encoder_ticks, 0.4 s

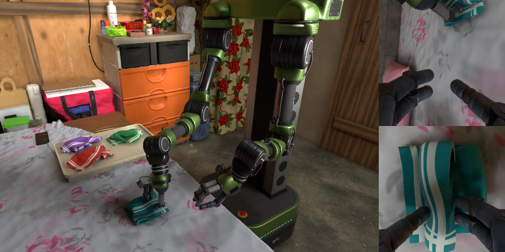R joints -32 31 64 18 -76 113, 605 95 513, 19 -25 -95, 5 -96 26, 28, tips 0 -23 145, 12 22 147, -12 22 147. L joints 23 -9 123 17 -102 -28, 509 283 601, 82 -25 -52, -54 -1 -84, 21, tips 0 19 146, 12 -18 146, -12 -18 146. Torso joints 309. Base. Camera 900 842 1192, -48 -77 -41, -85 53 0
1685,2402,2781,2256,1185,3331,28,0,-23,145,12,22,147,-12,22,147,2307,1943,3445,2246,890,1725,21,0,19,146,12,-18,146,-12,-18,146,309,0,0,2048

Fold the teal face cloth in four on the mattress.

1708,2383,2806,2349,1202,3294,57,0,-38,145,12,37,147,-12,37,147,2307,1943,3445,2246,890,1725,21,0,20,146,12,-19,147,-12,-19,146,309,0,0,2048
